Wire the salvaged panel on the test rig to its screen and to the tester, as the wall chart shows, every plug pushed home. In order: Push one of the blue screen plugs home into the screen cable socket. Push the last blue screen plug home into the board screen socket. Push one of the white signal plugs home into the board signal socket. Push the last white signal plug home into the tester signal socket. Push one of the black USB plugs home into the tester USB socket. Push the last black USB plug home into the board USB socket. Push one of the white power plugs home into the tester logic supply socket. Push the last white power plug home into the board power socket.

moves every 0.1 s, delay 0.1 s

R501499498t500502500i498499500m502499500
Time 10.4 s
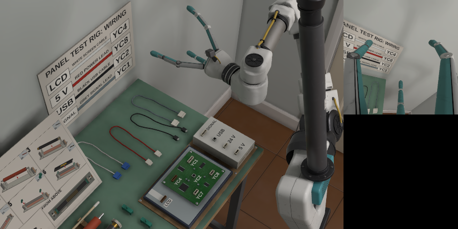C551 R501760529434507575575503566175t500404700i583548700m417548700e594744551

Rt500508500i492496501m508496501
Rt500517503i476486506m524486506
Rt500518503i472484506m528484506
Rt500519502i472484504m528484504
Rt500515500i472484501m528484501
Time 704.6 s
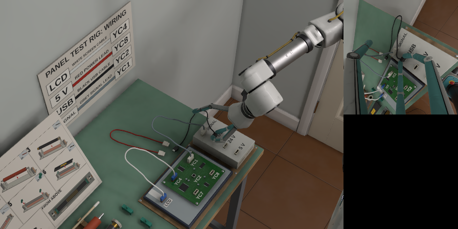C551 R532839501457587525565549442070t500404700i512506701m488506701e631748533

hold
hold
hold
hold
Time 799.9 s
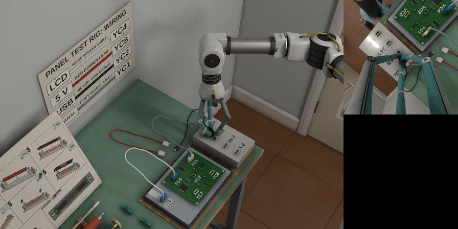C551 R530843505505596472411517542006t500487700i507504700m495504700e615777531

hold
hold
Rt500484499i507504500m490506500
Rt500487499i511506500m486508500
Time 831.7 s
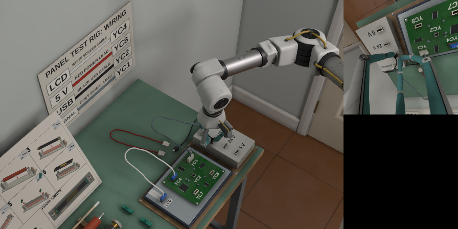C551 R526840494501598518400502495013t500473700i505503699m495501698e601770527

R501507502500502501500
R502504502500504501500
R502501502500506501500
R502500502500507501500
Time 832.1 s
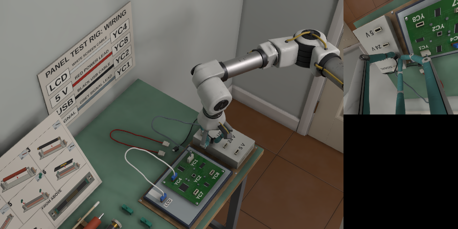C551 R526842495500598518400501498013t500473700i505503699m495501698e602771528

R502500503500507501500
R503500503500507501500
R503499502500506501500
R502499501500505501500
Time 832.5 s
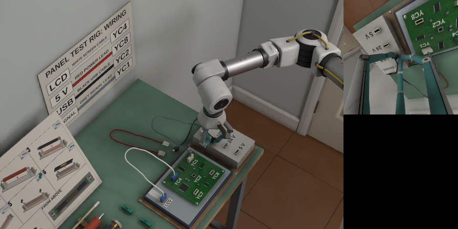C551 R527842496501598518400500505013t500473700i505503699m495501698e603771528

hold
hold
hold
hold
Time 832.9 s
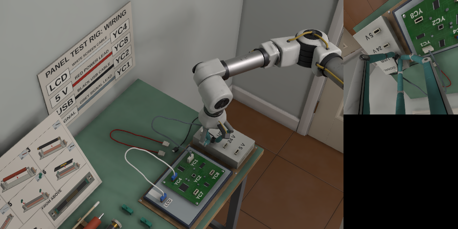C551 R527842496501598517400499508013t500473700i505503699m495501698e603771528

hold
hold
hold
hold
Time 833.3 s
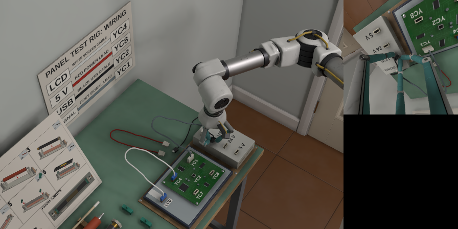C551 R527842496501598517400499508013t500473700i505503699m495501698e603771528

hold
hold
R500498497500499500500
R498498495500498500500
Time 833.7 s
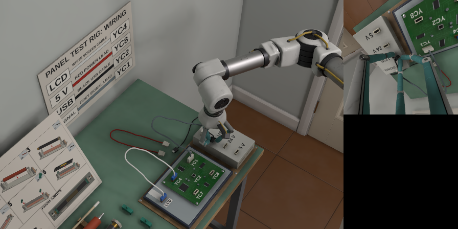C551 R527842496501598517400499508013t500473700i505503699m495501698e603771528

R497498493
R497496493500498500500
R498493493
R499488494500501500500
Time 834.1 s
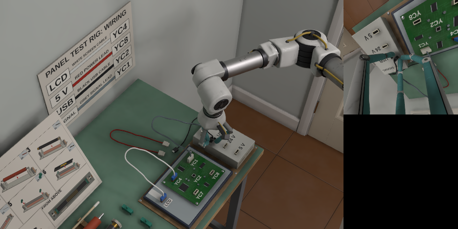C551 R526841494500598517400499506013t500473700i505503699m495501698e602771528

R500484495500502500500
R500481496
R500480497
R500482497500501501500
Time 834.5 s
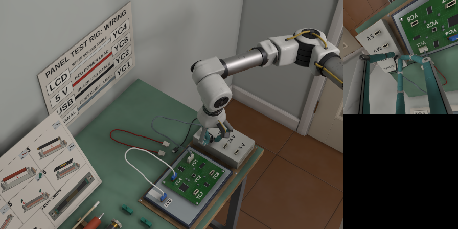C551 R526836493500599517400499507013t500473700i505503699m495501698e601769528

R500485497
hold
hold
hold
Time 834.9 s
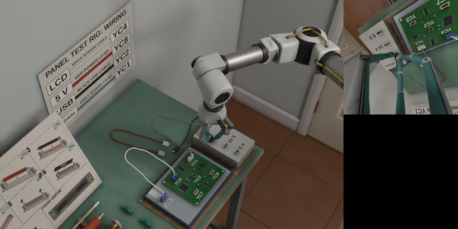C551 R526833493500599517400499508013t500473700i505503699m495501698e601768528

hold
R501498499501512502500
R501498499501525504500
R501499499500542507500
R500499498500555509500
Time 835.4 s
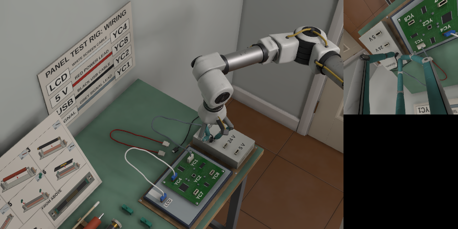C551 R526833493500598518403496522013t500473700i505503699m495501698e600768528

R501499499500565511500
R501499498500570512500e502500501
R501499499500572513500
R500498499500573514500
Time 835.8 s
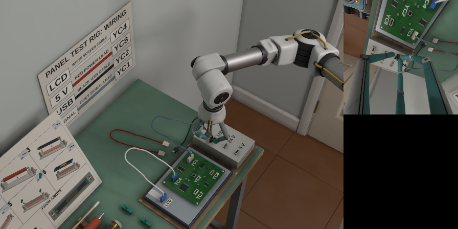C551 R526833493501598517439487578013t500473700i505503699m495501698e600770527

R500499499500574513500
R500499498500574513500e502498501
R500499498500574513500
R501499499501573513500
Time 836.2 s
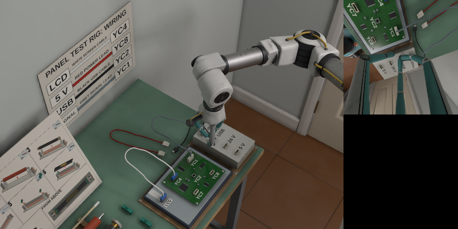C551 R526833493500599517515483597013t500473700i505503699m495501698e600770527

R501499499501572513500e502504500
R501499499500570512500e503498502
R500499498500567512500
R500498498500564511500e501498501
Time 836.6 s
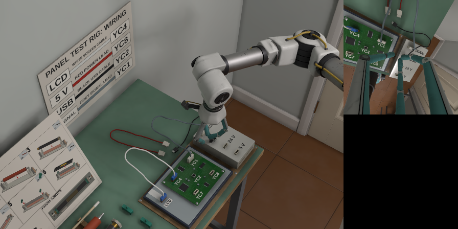C551 R526833493500598517580489558013t500473700i505503699m495501698e600770527

R500498498500555510500
R500499499500545508500
R501499499500529505500
R501499499
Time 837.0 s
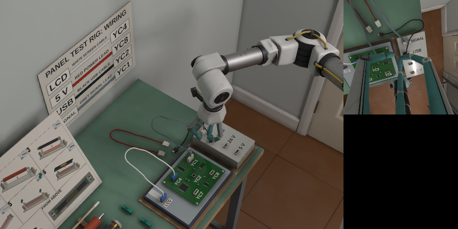C551 R526833493500599517600499504013t500473700i505503699m495501698e601771527

hold
hold
hold
hold
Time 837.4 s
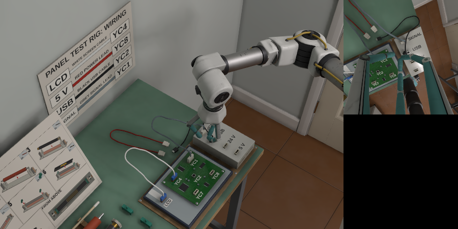C551 R526833493500599517600500495013t500473700i505503699m495501698e600771527

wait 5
R503500500499501502500
R507501502497502503500
R512502505494503505500
R515503508491504507500
R517504510490505508500
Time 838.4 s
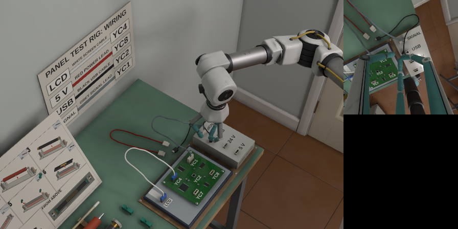C551 R528834494496599512600505493013t500473700i505503699m495501698e607772529

R519506510489505509500
R516506509490505508500
R514508506491504507500
R508509503
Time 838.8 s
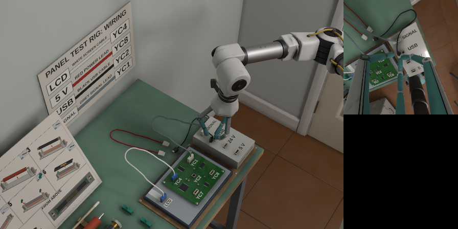C551 R533836497488599502598512487013t500473700i505503699m495501698e621773533

R503511501
R500511499
R498510499
R498510498
